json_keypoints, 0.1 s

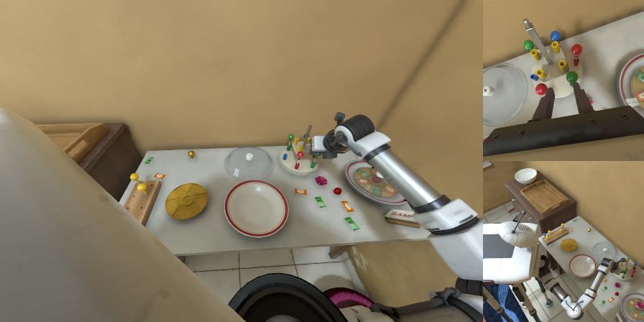R 797 67 925, 52 28 -81, 50 -87 2, 36. Base. Head 34 44. Camera 238 46 1332, 60 40 -69, 56 -83 0
{"arm": {"points": [734.9, 32.9, 1022.0, 783.5, 90.9, 924.7, 811.5, 42.3, 925.9]}, "base": [0.0, 0.0, 0.000], "head": [0.592, 0.766]}

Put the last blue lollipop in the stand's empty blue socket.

{"arm": {"points": [695.1, 55.7, 1034.0, 735.1, 119.9, 936.7, 769.7, 75.6, 937.9]}, "base": [-0.1, 0.0, 0.000]}
